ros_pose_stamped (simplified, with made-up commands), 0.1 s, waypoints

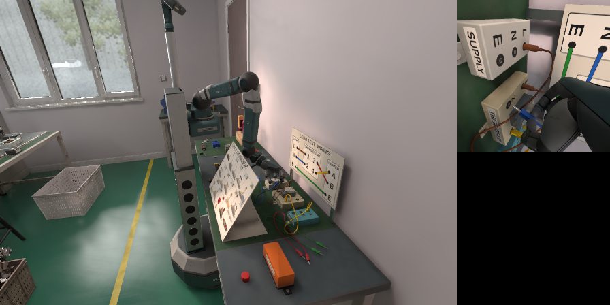R 334 -436 881, -12 -80 -59, 99 -13 -2, 0, tips 18 35 106, 19 55 109, 7 45 63. Base. Camera -170 -1275 1491, 26 88 -40, 95 -30 -4
pose: {position: {x: 0.3335, y: -0.4357, z: 0.8812}, orientation: {x: 0.666, y: 0.591, z: -0.348, w: 0.292}}
gripper: {position: 0.0003}
thumb: {thumb_x: 0.0179, thumb_y: 0.0347, thumb_z: 0.1061}
index: {index_x: 0.0186, index_y: 0.0545, index_z: 0.1085}
middle: {middle_x: 0.0066, middle_y: 0.0454, middle_z: 0.0626}
base: {forward: 0.0000, left: 0.0000, turn_left: 0.000}

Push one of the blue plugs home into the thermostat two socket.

pose: {position: {x: 0.3368, y: -0.4420, z: 0.8711}, orientation: {x: 0.667, y: 0.591, z: -0.346, w: 0.292}}
gripper: {position: 0.0000}
thumb: {thumb_x: 0.0179, thumb_y: 0.0387, thumb_z: 0.1040}
index: {index_x: 0.0196, index_y: 0.0492, index_z: 0.1054}
middle: {middle_x: 0.0066, middle_y: 0.0455, middle_z: 0.0626}
base: {forward: 0.0002, left: 0.0000, turn_left: -0.001}
